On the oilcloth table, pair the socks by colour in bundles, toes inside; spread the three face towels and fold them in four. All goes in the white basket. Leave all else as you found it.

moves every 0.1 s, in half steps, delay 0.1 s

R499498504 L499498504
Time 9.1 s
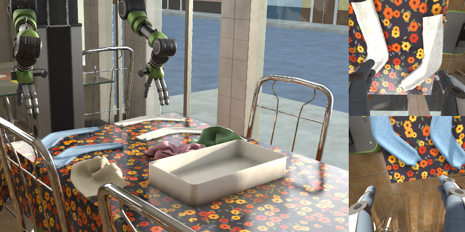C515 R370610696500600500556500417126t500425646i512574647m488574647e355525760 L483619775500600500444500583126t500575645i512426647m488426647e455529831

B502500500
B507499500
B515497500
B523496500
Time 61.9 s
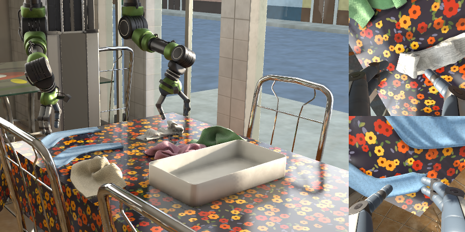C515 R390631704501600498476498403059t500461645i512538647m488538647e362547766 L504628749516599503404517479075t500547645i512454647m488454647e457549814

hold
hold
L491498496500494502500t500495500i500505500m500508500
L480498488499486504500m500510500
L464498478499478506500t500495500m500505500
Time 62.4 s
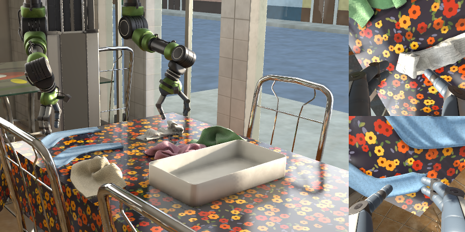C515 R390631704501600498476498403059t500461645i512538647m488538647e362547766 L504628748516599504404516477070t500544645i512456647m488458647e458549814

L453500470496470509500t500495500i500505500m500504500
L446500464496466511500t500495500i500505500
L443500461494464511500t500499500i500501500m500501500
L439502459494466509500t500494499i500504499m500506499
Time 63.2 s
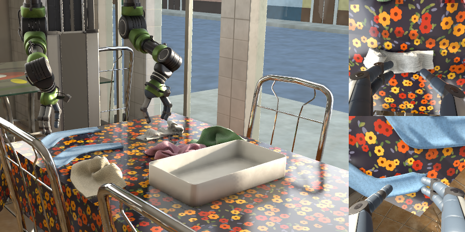C515 R390631704501600498476498403059t500461645i512538647m488538647e362547766 L485630735504600503419505442053t500535645i512465647m488466647e457549816

L451536459493476505500i500499500m500498500
L461546469495482503500
L474550480498488502500
L484546488
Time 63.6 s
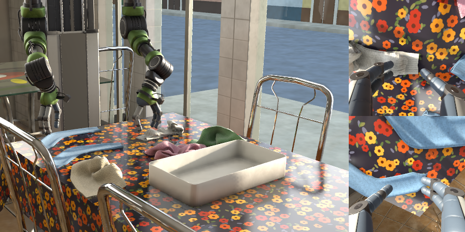C515 R390631704501600498476498403059t500461645i512538647m488538647e362547766 L477637728501600501428501431055t500537645i512464646m488464647e458549814

L493536496
L496522499
hold
hold
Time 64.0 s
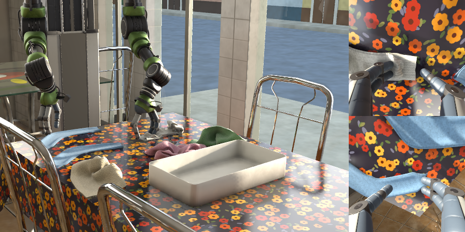C515 R390631703501600498476498403059t500461645i512538647m488538647e362547766 L476643727501600500429501430055t500537645i512464647m488464647e459548811

hold
hold
L500502502
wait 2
L500502502
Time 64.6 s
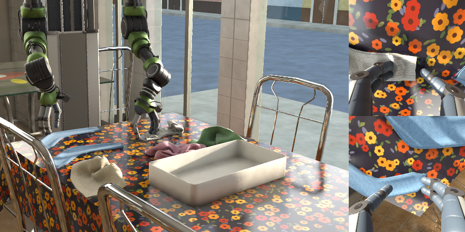C515 R390631704501600498476498403059t500461645i512538647m488538647e362547766 L476643727501600500429501430055t500537645i512464647m488464647e459548811

hold
L500504502
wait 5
Li500499500
Lt500499500i500500501
L499502504t500495500i500505500m500505500
L503502505
L505502507t500495500i500505500
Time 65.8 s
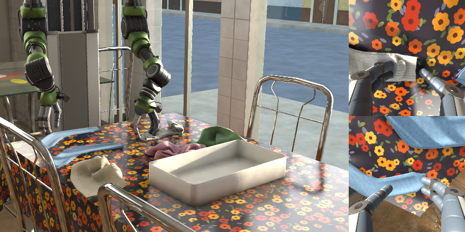C515 R390631704501600498476498403059t500461645i512538647m488538647e362547766 L476643727501600501429501430052t500534645i512466647m488465646e459548811

L505502507t500495500i500505500m500505500
L505502507t500495500i500505500m500504500
L505502507t500495500i500505500m500504500
L505502507t500495500i500505500m500504500
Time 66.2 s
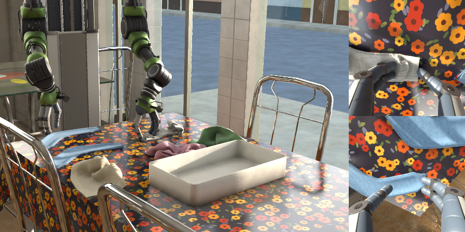C515 R390630704501600498476498403059t500461645i512538647m488538647e362547766 L477643728501600501429501430041t500529645i512471646m488470646e459548811

L505502507t500495500i500505500m500504501
L505502507t500495500i500505500m500504501
L505502507t500495500i500505500m500504501
L505502507t500496500i500505500m500504500
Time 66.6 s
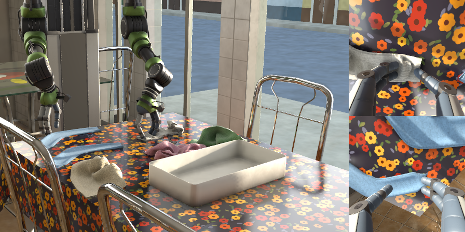C515 R390630704501600498476498403059t500461645i512538647m488538647e362547766 L478643729501600501429501430030t500523645i512476646m488475646e459549811

L505502507t500496500i500505500m500504500
L505502507t500496500i500504500m500504500
L505502507t500496500i500504500m500504500
L505502507t500496500i500504500
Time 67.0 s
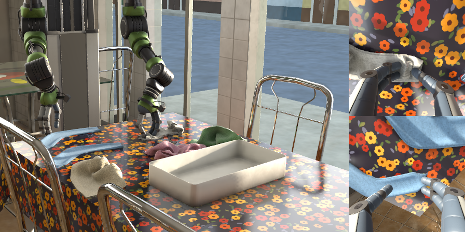C515 R390631704501600498476498403059t500461645i512538647m488538647e362547766 L479643730501600500429501430019t500517645i512481646m488481646e459549812

L504502509t500496500i500504500m500503501
L505502507t500496500i500504500m500503501
L505502507t500495500i500504500m500503501
L503504505t500495500i500504501m500503501
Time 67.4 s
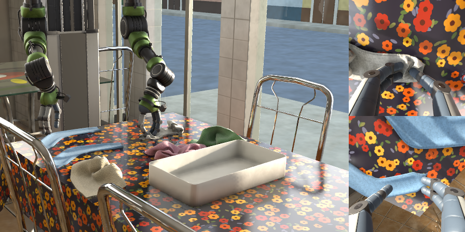C515 R390630704501600498476498403059t500461645i512538647m488538647e362547766 L480643731501600500429501430009t500512645i512486646m488485646e458549812

L501504504t500495500i500504501m500503501
Lt500495500i500504500m500503500
Lt500495500i500505500m500504500
Lt500495500i500505500m500504501
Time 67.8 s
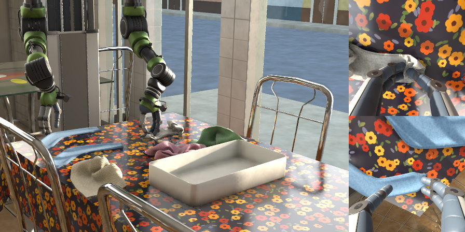C515 R390630704501600498476498403059t500461645i512538647m488538647e362547766 L480643731501600500429501430002t500508646i512489647m488488646e458549813

L498502502t500494500i500505500
Li500501499m500504500
Lt500498499i500501499m500506500
Li500501499
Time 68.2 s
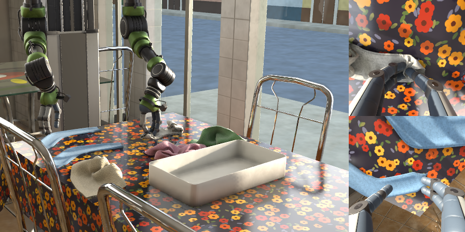C515 R390631704501600498476498403059t500461645i512538647m488538647e362547766 L480643731501600500429501430000t500506647i512490647m488491647e458549813

Lt500491496i500506498m500505498
Lt500480490i500513494m500511494
Lt500472483i500520490m500518490
Lt500471481i500522489m500521489
hold
L499500504500500502500
L501494504
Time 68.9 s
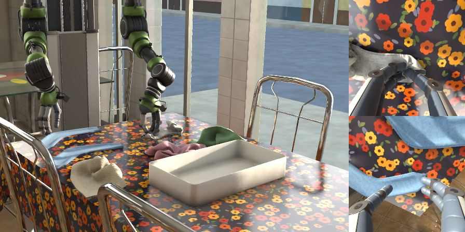C515 R390630704501600498476498403059t500461645i512538647m488538647e362547766 L480643731501600500429501430000t500504646i512491646m488492646e458549813

L503484507
L505474507498500502500
L508466510
L512464513500502500500
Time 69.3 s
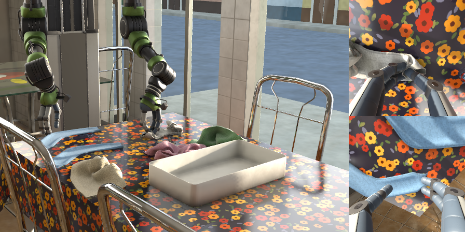C515 R390631703501600498476498403059t500461645i512538647m488538647e362547766 L481640732500600500429500430000t500504646i512491646m488492646e457549815

L513466515500504500500
L515470517500506500500
L517472518500506500500
L517476518500508500500
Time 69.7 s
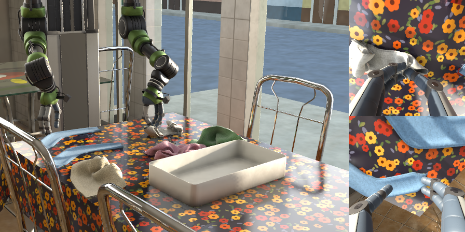C515 R390630704501600498476498403059t500461645i512538647m488538647e362547766 L483635734499600499427499431000t500504646i512491646m488492646e456548817

L515480515500508500500
L512486513
L506490509500504500500
hold
